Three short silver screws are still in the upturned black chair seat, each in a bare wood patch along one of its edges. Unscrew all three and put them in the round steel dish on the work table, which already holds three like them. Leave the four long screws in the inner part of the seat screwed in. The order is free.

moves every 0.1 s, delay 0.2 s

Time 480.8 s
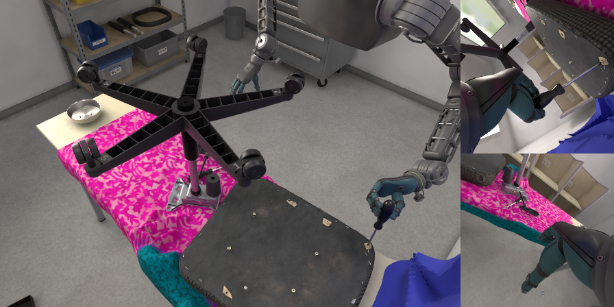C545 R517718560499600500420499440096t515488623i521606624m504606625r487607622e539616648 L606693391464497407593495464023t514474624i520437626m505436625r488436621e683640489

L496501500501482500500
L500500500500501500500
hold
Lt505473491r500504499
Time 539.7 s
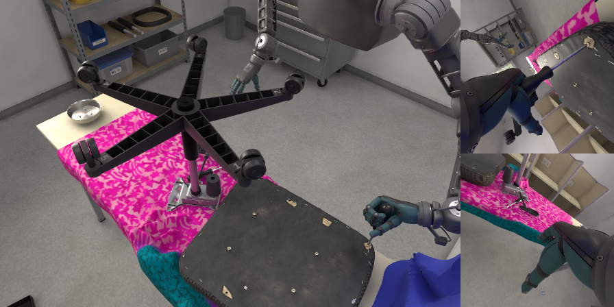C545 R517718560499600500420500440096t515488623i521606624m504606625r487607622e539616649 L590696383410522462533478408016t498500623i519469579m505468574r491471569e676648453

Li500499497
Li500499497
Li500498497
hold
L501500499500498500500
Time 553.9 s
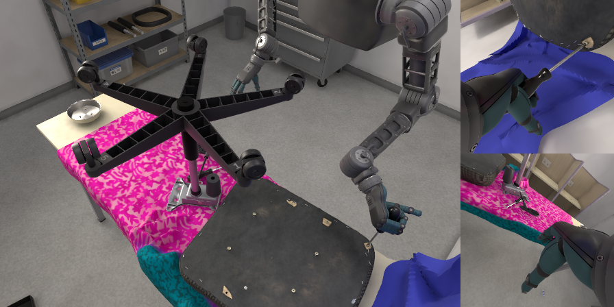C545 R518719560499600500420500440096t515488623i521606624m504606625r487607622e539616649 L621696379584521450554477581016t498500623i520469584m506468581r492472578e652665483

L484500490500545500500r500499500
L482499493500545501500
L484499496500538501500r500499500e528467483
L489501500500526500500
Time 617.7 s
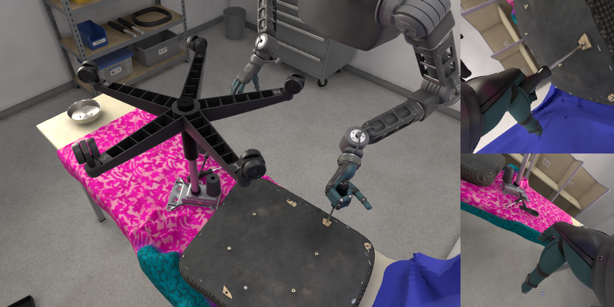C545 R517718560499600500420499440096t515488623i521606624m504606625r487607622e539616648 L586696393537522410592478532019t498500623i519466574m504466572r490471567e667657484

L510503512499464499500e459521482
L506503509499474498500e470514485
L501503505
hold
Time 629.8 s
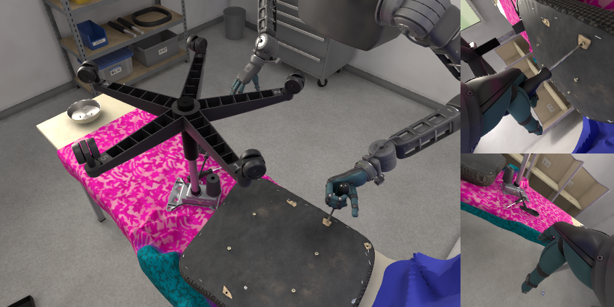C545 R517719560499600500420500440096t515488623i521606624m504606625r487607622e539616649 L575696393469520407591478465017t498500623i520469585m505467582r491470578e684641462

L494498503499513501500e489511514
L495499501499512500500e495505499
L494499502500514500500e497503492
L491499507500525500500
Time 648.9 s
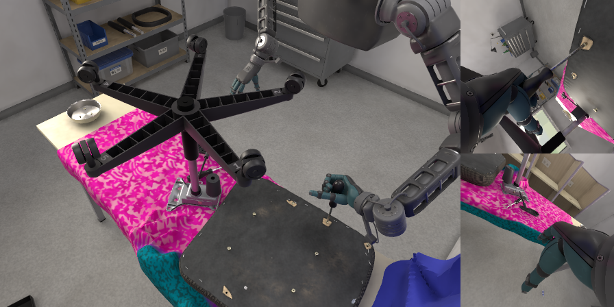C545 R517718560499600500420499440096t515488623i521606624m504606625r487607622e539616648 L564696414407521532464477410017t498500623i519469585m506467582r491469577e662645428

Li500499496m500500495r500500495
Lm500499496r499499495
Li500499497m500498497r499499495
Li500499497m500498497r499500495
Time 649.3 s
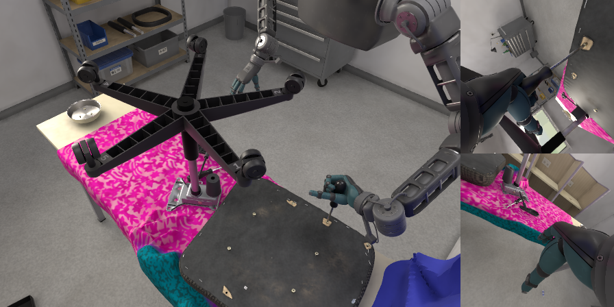C545 R517718560499600500420500440096t515488623i521606624m504606625r487607622e539616649 L564696414407521532464477410016t498500623i519469579m506468573r491471569e662645428

Li500499497r500499495
Li500499497m500498497
Li500499497
Li500499497
Li500498497m500499497
L499500499500498500500
L498500494500486500500
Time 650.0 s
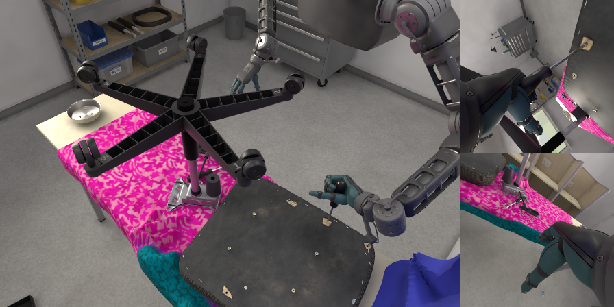C545 R517718560499600500420500440096t515488623i521606624m504606625r487607622e539616649 L564696414407521532464477410018t498500623i519466573m505466572r491471567e662645428

L497500489501472500500i501498497e524503530
L499500487501465500500e528504541
L501501485501464500500e525504545
L503501485500464501500
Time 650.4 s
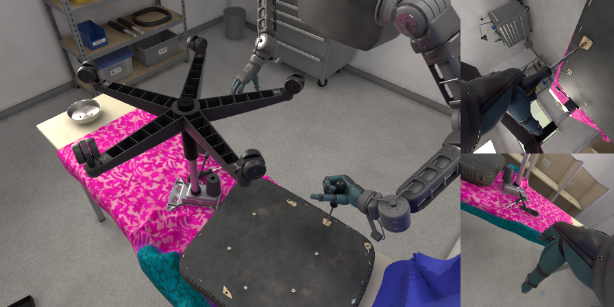C545 R517718560499600500420499440096t515488623i521606624m504606625r487607622e539616649 L563696412404521519477477405019t498500623i519465572m505466572r491471567e667646434

L505501486500463501500
L507501487500463500500
L508502488501464500500
L510502489500464500500
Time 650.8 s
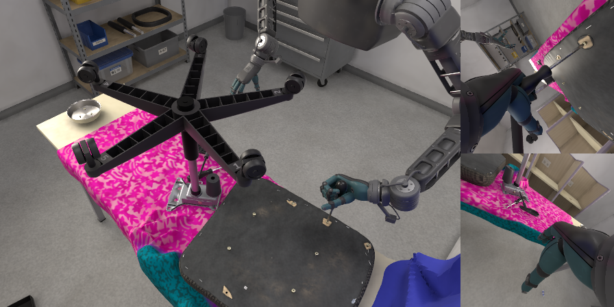C545 R517718560499600500420500440096t515488623i521606624m504606625r487607622e539616648 L564696403408521468527477406020t498500623i520464572m505466571r491470567e676647453

L511502491500464500500
L511503494500467500500
L510502495499472501500
L510501496499474501500e510487480
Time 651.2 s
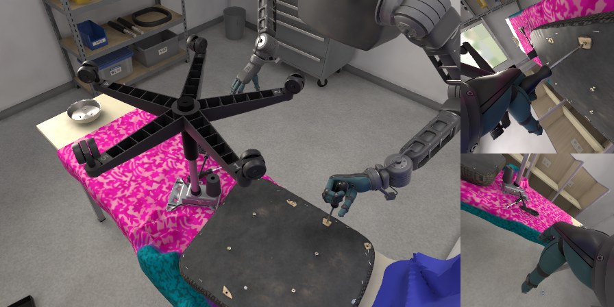C545 R517718560499600500420500440096t515488623i521606624m504606625r487607622e539616648 L569696396436522426570477433020t498500623i520464572m505466571r491470567e680647469

L512502498499470500500e504494480
L514503498499465499500e489514508
L514503502499464500500e476529533
L514503504499464500500
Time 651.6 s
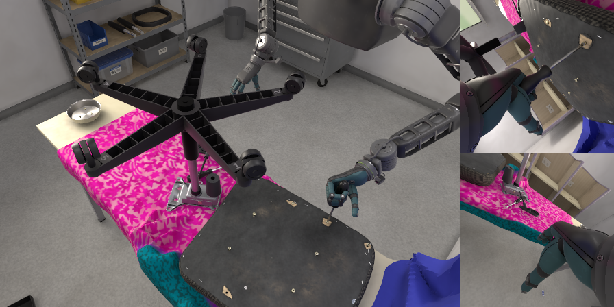C545 R517719560499600500420499440096t515488623i521606624m504606625r487607622e539616649 L576695392478521405594478473020t498500623i520464572m505466571r491470567e684641463

L514503504499464499500
L512503506499463499500e454533536
L511503509499463499500e454529518
L511503510499464499500e457526500
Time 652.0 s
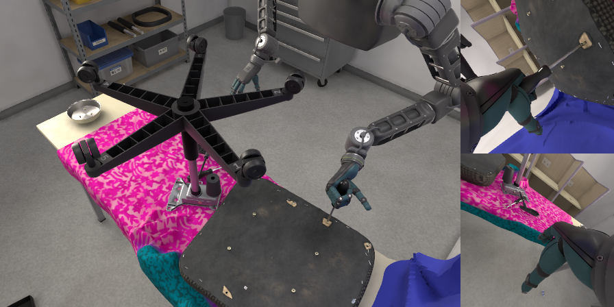C545 R517719560499600500420500440096t515488623i521606624m504606625r487607622e539616648 L585695393529522407594478524020t498500623i520464572m505466571r491470567e672653478

L510502511499464498500e458524488
L508502511499467498500e461519482
L504502508499479498500e474511487
hold
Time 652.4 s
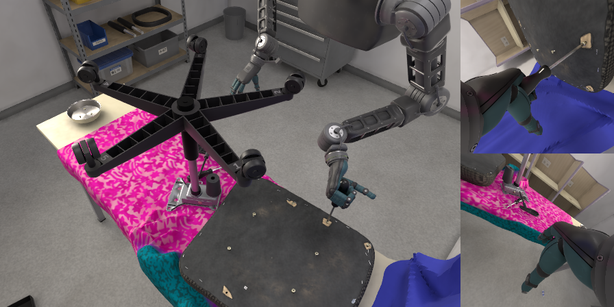C545 R517719560499600500420499440096t515488623i521606624m504606625r487607622e539616648 L592696397572522434570477568020t498500623i520464572m505466571r491470567e655664480

hold
hold
Li500501503m500500505r500500506
Li500501504m500498508r500499507
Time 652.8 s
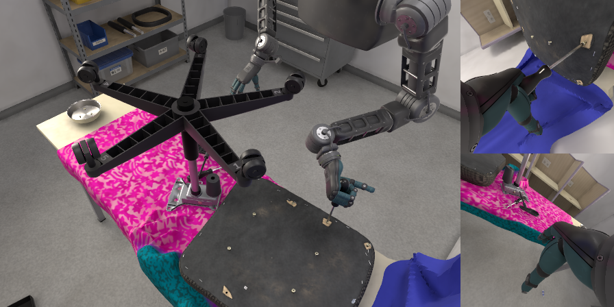C545 R517718560499600500420500440096t515488623i521606624m504606625r487607622e539616648 L594696400583522448556477580020t498500623i520464572m505466571r491470567e649667477

Li501500504r500499507
Li501500504m500499506r500498508
Li500501504m500502502r500501504
Li499502502m500503501r500502502
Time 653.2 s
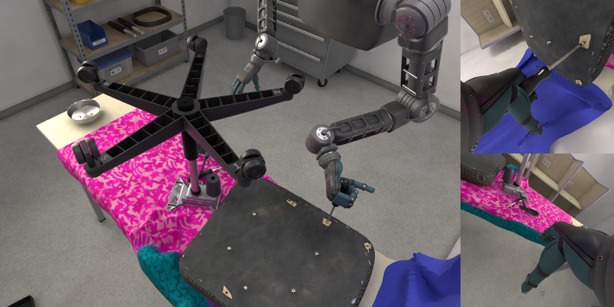C545 R517718560499600500420500440096t515488623i521606624m504606625r487607622e539616648 L594696400583522449556477580020t498500623i520465576m505465578r491470573e649667477

Li499502502m500503501r500502500
Li499502502
Lm500500501
Li500501503r500499500
Li500501503
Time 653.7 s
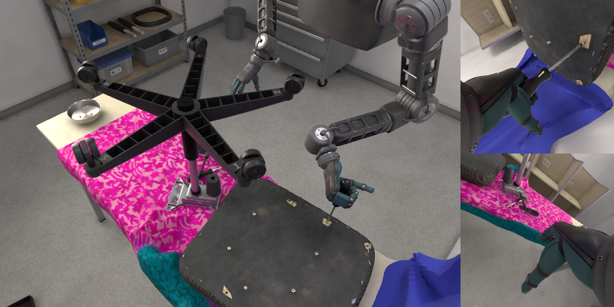C545 R517718560499600500420500440096t515488623i521606624m504606625r487607622e539616648 L594696400583521448556477580017t498500623i519468581m505468582r491471578e649667477

Li500501503
Li500501503r500499500
hold
L499500500e493501516
Le487502529
Le484501532
Le484499531
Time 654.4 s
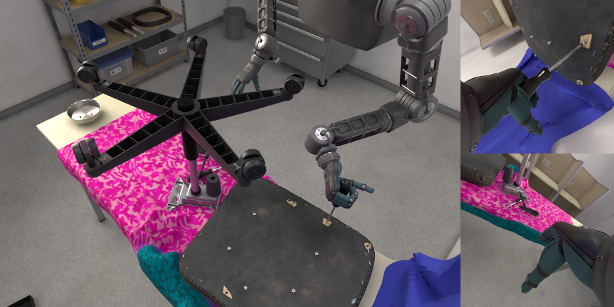C545 R517718560499600500420499440096t515488623i521606624m504606625r487607622e539616648 L594696400583521448556477580017t498500623i519469586m505467582r491470578e647667479

L500500500e482498530
L499500501500500501500e481497529
L498500498499506501500e498496516
L495500492499521500500e536492491
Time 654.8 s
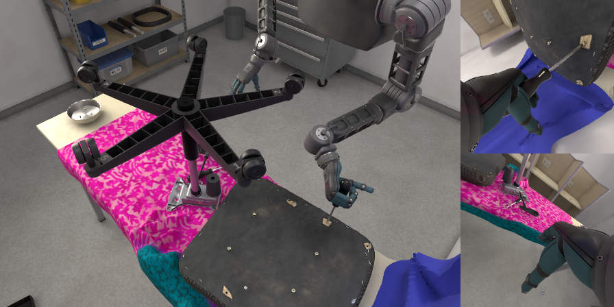C545 R517718560499600500420499440096t515488623i521606624m504606625r487607622e539616648 L594696400583520448555477580017t498500623i519469586m505467582r491470578e640667493

L492501488499535499500e563485475
L489500489499541500500e570477468
L485500491500543500500e566471465
L483500493500544500500e559467461
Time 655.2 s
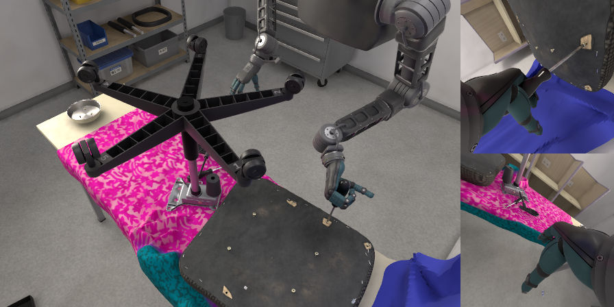C545 R517718560499600500420500440096t515488623i521606624m504606625r487607622e539616649 L591696396566520428575477562017t498500623i519469586m505467582r491470578e651663492

L483499495500544500500
L482499498500544501500
L481499501500543501500
L484499504500537500500
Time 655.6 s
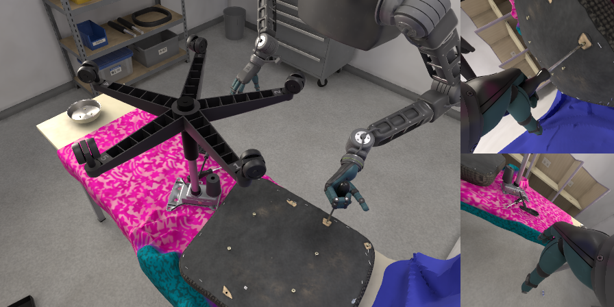C545 R517718560499600500420500440096t515488623i521606624m504606625r487607622e539616649 L581696392510520403597477506017t498500623i519469586m505467582r491470578e676650476

L488501506501531500500
L489501506501529500500e485516516
L488500508500534500500
L487498510499540500500e497500458
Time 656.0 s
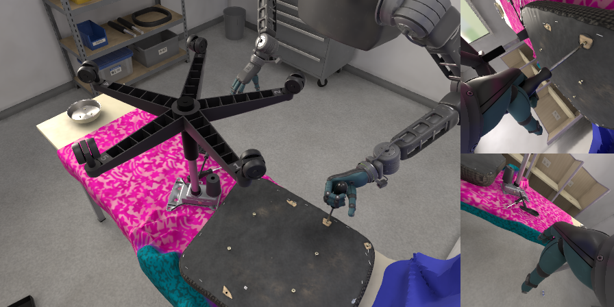C545 R517718560499600500420500440096t515488623i521606624m504606625r487607622e539616649 L573696394458520412586478454017t498500623i519469586m505467582r491470578e681646472

L488498513499543500500
L490498515500544500500
L493499517500545500500
L495499518499545500500
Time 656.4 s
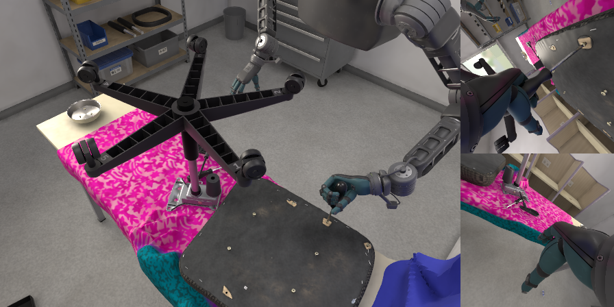C545 R517718560499600500420499440096t515488623i521606624m504606625r487607622e539616648 L566696400418520447549477416017t498500623i519469586m505467582r491470578e678648460

L499499518499544500500
L502500517500542499500
L502500511500528499500
L501500504
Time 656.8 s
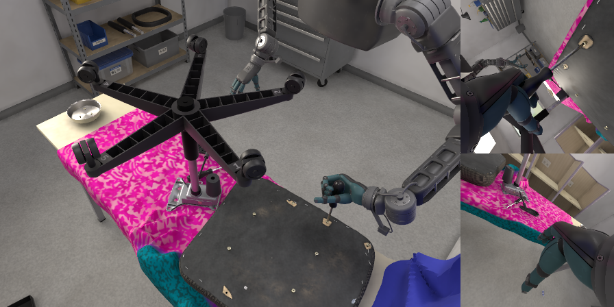C545 R517718560499600500420499440096t515488623i521606624m504606625r487607622e539616649 L563696410402520507488477404017t498500623i519469586m505467582r491470578e669645435

hold
L501501501500501499500
hold
hold
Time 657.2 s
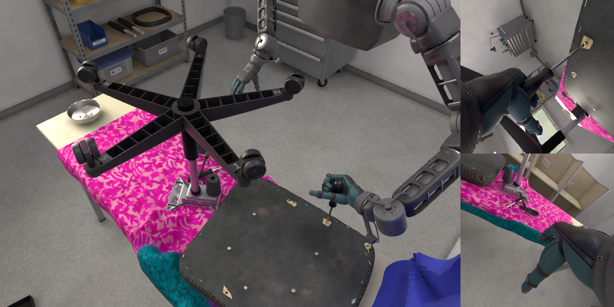C545 R517718560499600500420500440096t515488623i521606624m504606625r487607622e539616649 L564696414407520531465477409017t498500623i519469586m505467582r491470578e663644428

hold
Li500500496m500501493r500502492
Li499500496m500502493
Li499500496m500501493r500502492
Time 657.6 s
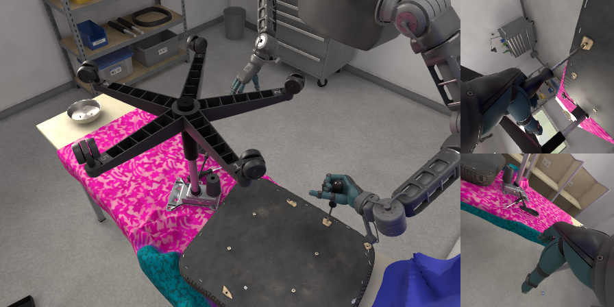C545 R517718560499600500420500440096t515488623i521606624m504606625r487607622e539616649 L564696414407521532464477410017t498500623i519469586m505467582r491470578e662644427

Li500500496m500499495r500500495
Li500499497r501499495
Li500499497m500498497r501499495
Li500499497m500498497r501499495
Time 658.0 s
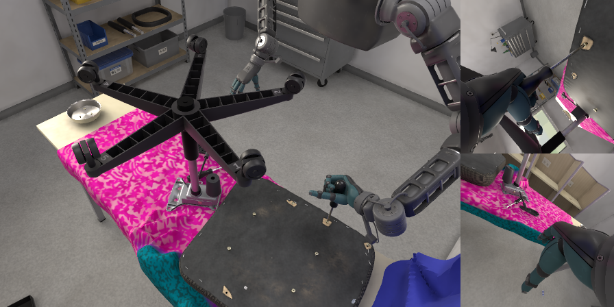C545 R517718560499600500420500440096t515488623i521606624m504606625r487607622e539616649 L564696414407521532464477410016t498500623i519469581m505468574r491472569e662644427

Li500499497m500498497r501499495
Li500499497m501498496
Li500499497
Li500499497
hold
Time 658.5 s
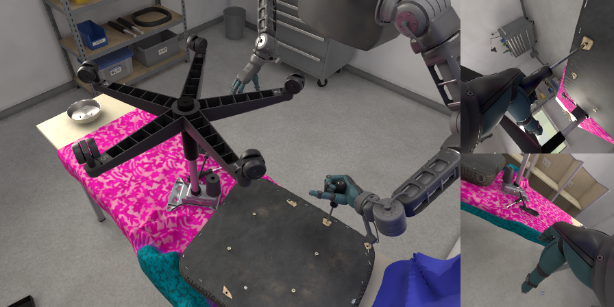C545 R517718560499600500420500440096t515488623i521606624m504606625r487607622e539616649 L564696414407521532464477410018t498500623i519467575m506466571r492471567e662644427

L500500500500497500500
L498501495501485501500
L498502490501472501500
L500502487501466500500e527504540
L501502486501464500500
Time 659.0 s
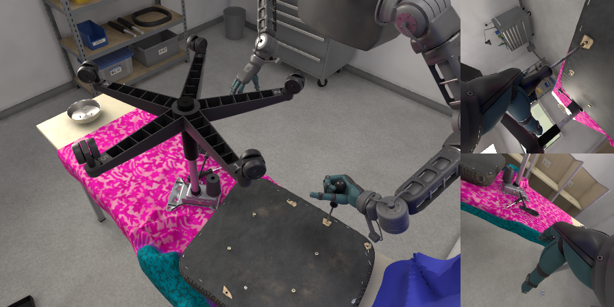C545 R517718560499600500420499440096t515488623i521606624m504606625r487607622e539616649 L563696412404520518477477405018t498500623i519467573m506466571r492471567e665644430

L502502485501463501500
L505503485500463501500
L508503487500463501500
L509503488500463501500
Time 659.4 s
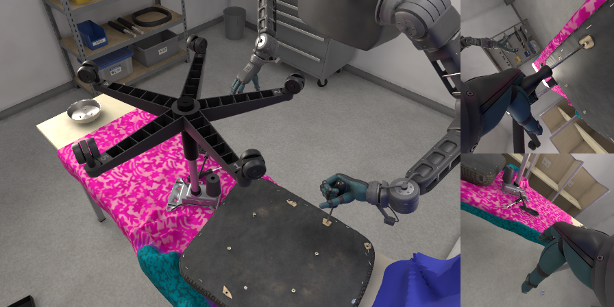C545 R517719560499600500420500440096t515488623i521606624m504606625r487607622e539616648 L564696403408521468527478406018t498500623i519467573m506466571r492471567e675646447

L511504489500463501500
L512504491500463501500
L513504493499465500500
L512504495499468500500
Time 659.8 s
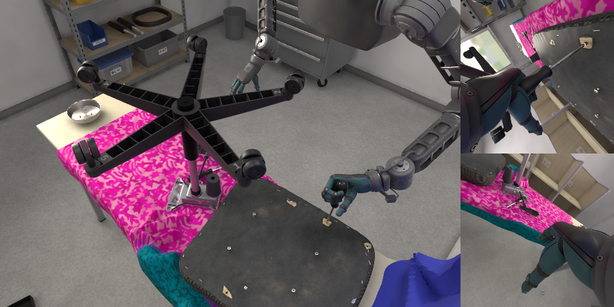C545 R517718560499600500420500440096t515488623i521606624m504606625r487607622e539616648 L569696396436522426571478433018t498500623i519467573m506466571r492471567e680646465

L513503496498468501500e503497494
L514503497498465501500e491513513
L514503501498463501500
L514504502498463500500
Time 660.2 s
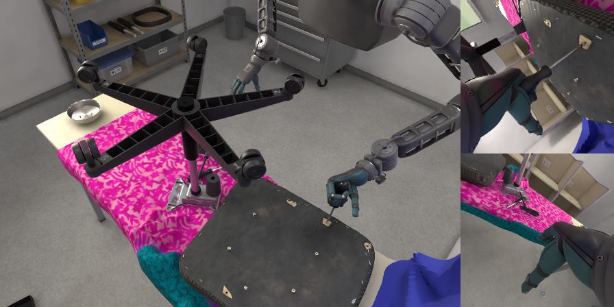C545 R517719560499600500420499440096t515488623i521606624m504606625r487607622e539616648 L576695392477522405593478473019t498500623i519466573m506466571r492471567e685640462

L514504503498463500500
L514504505498463499500e454534544
L513504509498463499500e456529523
L513504509498463499500e459526502
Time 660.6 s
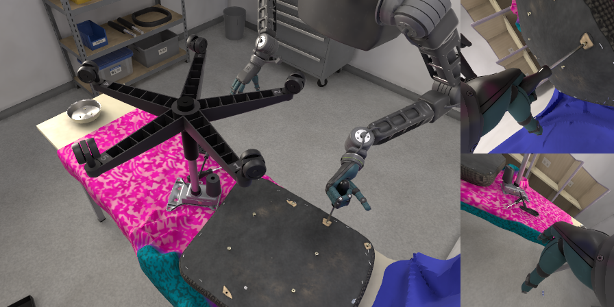C545 R517719560499600500420499440096t515488623i521606624m504606625r487607622e539616648 L584695392523523405596478517019t498500623i519466573m506466571r492471567e674652478

L512504510498463498500e460524489
L511503512499463498500e458522482
L507503511499472498500e467515484
L503503506498486498500e482508492
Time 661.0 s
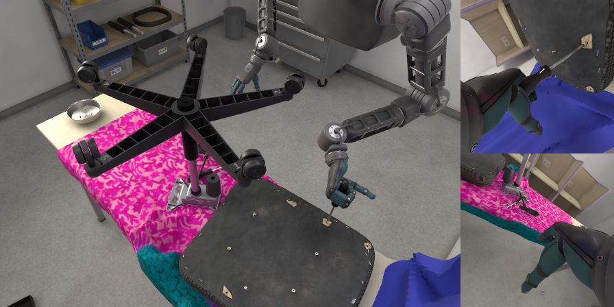C545 R517718560499600500420499440096t515488623i521606624m504606625r487607622e539616648 L591695396567523430574478563019t498500623i519467573m506466571r492471567e657663481

Le493503497
hold
Li500501502m500500499r500500499
Li500501504m500499507r500499507
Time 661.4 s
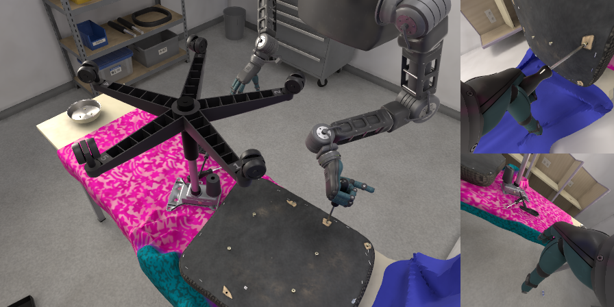C545 R517718560499600500420499440096t515488623i521606624m504606625r487607622e539616649 L594695400582523448556478580018t498500623i519467573m506466571r492471567e649667477

hold
Li500501504m501498508r500498508
L499500500499500498500i500501503m500500505r500499506
Li500501503m500502503r500501503
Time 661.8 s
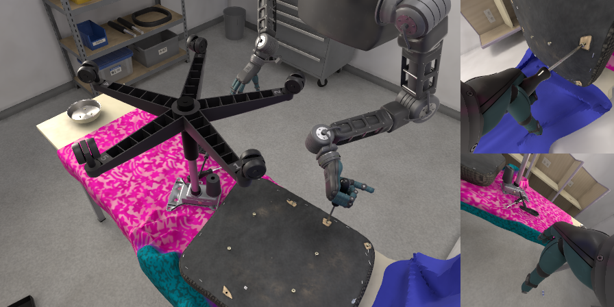C545 R517718560499600500420500440096t515488623i521606624m504606625r487607622e539616649 L594696400583522449556478580018t498500623i519468577m506465577r492470573e649667477

Li500501503m500502502r500502502
Li500500504r500501500
Li500500504
Li500500503
Li500500502r499499500
hold
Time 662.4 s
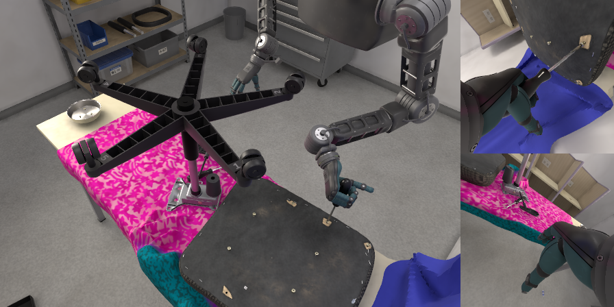C545 R517718560499600500420500440096t515488623i521606624m504606625r487607622e539616649 L594696400583521448555478580017t498500623i519469584m506467582r492471578e649667477

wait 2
Le494501514
Le488501527
L499501501e485500532
Le484499531
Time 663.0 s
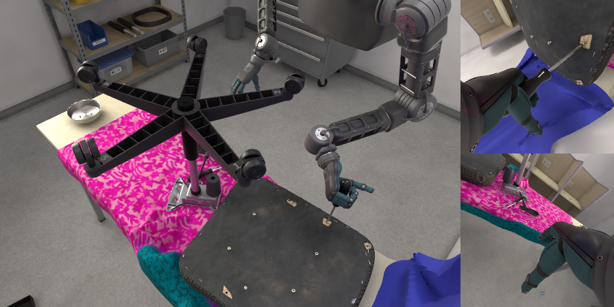C545 R517718560499600500420499440096t515488623i521606624m504606625r487607622e539616649 L594696400583521449555478580017t498500623i519469585m506467582r491470578e648667479

L500500500500500501500e483498530
L500500500e482497530
L498500498500505500500e494496519
L495500493500520499500e532493493
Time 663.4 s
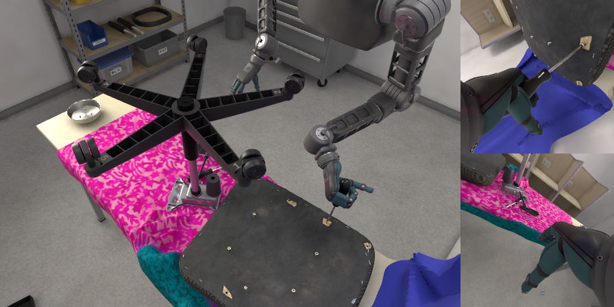C545 R517718560499600500420500440096t515488623i521606624m504606625r487607622e539616648 L594696400583521449555478580017t498500623i519469585m506467582r491470578e641667492

L493500488499534499500e562486476
L491500488499541500500e570478468
L485500490500543501500e566471465
L482500493500544501500e559467461
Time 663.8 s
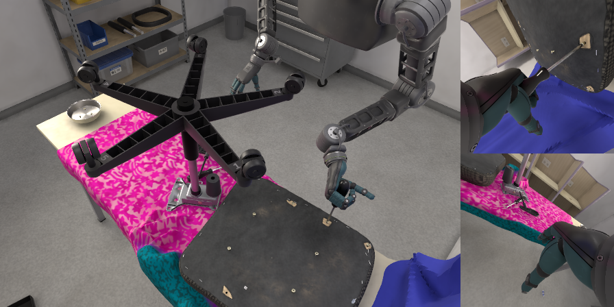C545 R517718560499600500420500440096t515488623i521606624m504606625r487607622e539616649 L590696396562520424579477558017t498500623i519469585m506467582r491470578e651664492

L483499495500544500500e552464454
L483499498500544500500e542463452
L481498500500544501500e527472465
L483499503500539501500e507492496
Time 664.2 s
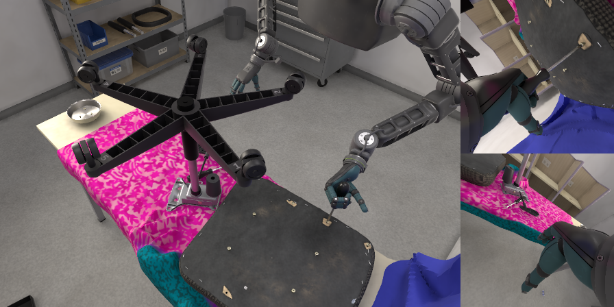C545 R517718560499600500420500440096t515488623i521606624m504606625r487607622e539616649 L581696392504520402597477499017t498500623i519469585m506467582r491470578e676651476

L487501506500533500500e492509516
L488501508500531500500
L487501509500535500500
L487498510500541500500
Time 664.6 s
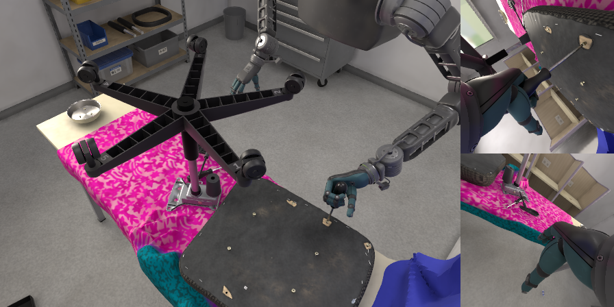C545 R517718561499600500420500440096t515488623i521606624m504606625r487607622e539616648 L572696394453521414583477449017t498500623i519469585m506467582r491470578e681646472

L489498513500544500500
L490498515500544501500
L492499517500544501500
L495498517499544500500
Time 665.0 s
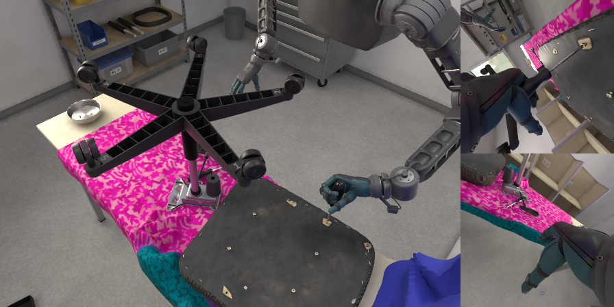C545 R517718560499600500420499440096t515488623i521606624m504606625r487607622e539616648 L565696401413521456540478411017t498500623i519469585m506467582r491470578e678647459

L500499518499545500500
L503499517499542499500
L502499510500526499500
L501500503500510499500
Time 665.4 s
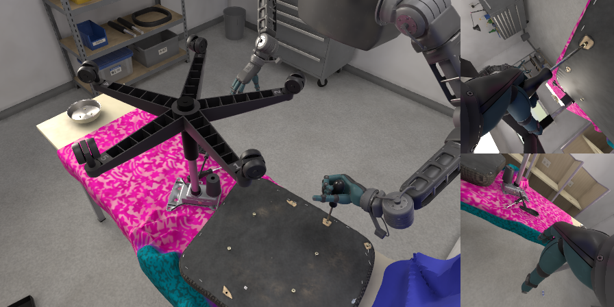C545 R517718560499600500420499440096t515488623i521606624m504606625r487607622e539616648 L564696412403520517479477405017t498500623i519469585m506467582r491470578e668645435

hold
hold
hold
Li500500495m499502492r501502492
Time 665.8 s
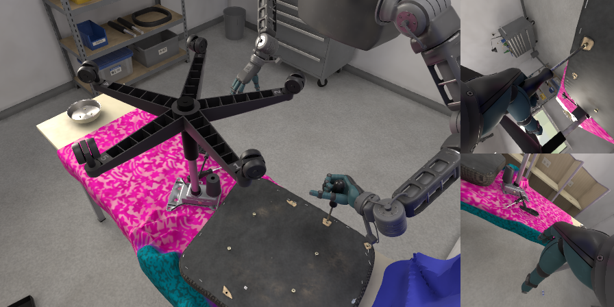C545 R517718560499600500420500440096t515488623i521606624m504606625r487607622e539616648 L564696414407520532464477410017t498500623i519469585m506467582r491470578e662644427

hold
Lr500502492
Li500499497m500499496r500499495
Li500499497m500498497r500499495
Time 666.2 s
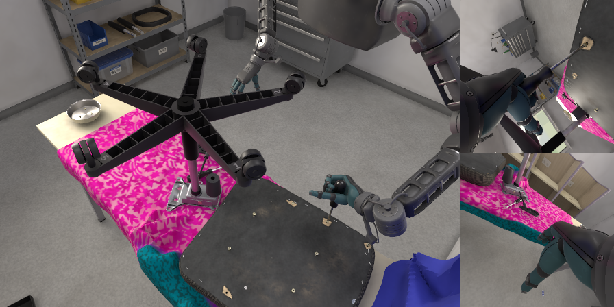C545 R517718560499600500420500440096t515488623i521606624m504606625r487607622e539616648 L564696414407521532464477410016t498500623i519469581m505469575r492471571e662644427

Li500499497m500498497r500499495
Li500499497m500498497r500499495
Li500499497m500498497r499499495
Li500499497m500499497
Li500499497r499499495
Li500499497r500499495
Li501498497
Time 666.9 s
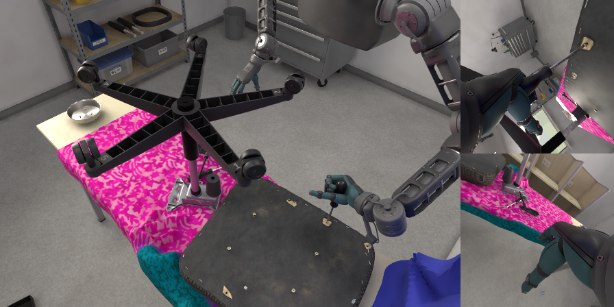C545 R517718560499600500420500440096t515488623i521606624m504606625r487607622e539616648 L564696414407521532464477410018t498500623i519467574m505467572r491471567e662644427

L499500499500498500500
L498500495500485500500i501498498
L497501490501472500500i500499497e525504531
L499501487501466500500i500499497
L500501485500464501500
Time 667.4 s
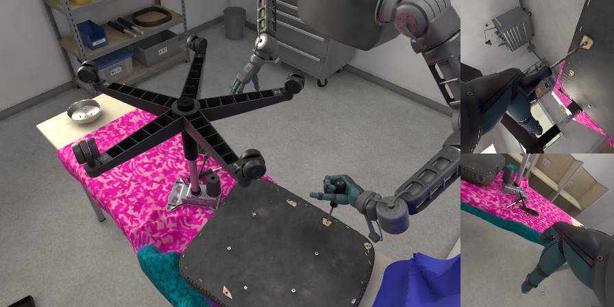C545 R517718560499600500420499440096t515488623i521606624m504606625r487607622e539616648 L563696412404521518477477405019t498500623i520465573m505467572r491471567e665644429

L503501485500463501500
L505502486500463500500
L507502487500464500500
L508502488500464501500
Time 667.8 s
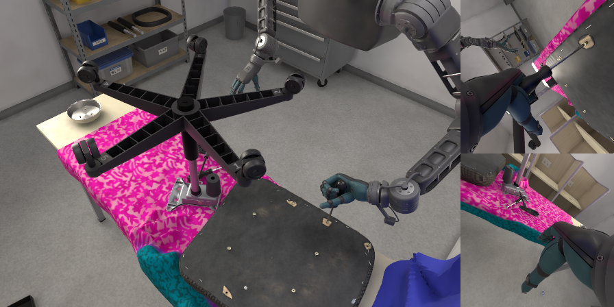C545 R517718560499600500420500440096t515488623i521606624m504606625r487607622e539616649 L564696403408521468528478407019t498500623i520465572m505467572r491470567e675646447

L510503489500463501500e503505550
L511503491500464501500
L512503493500466500500
L512503495500469500500
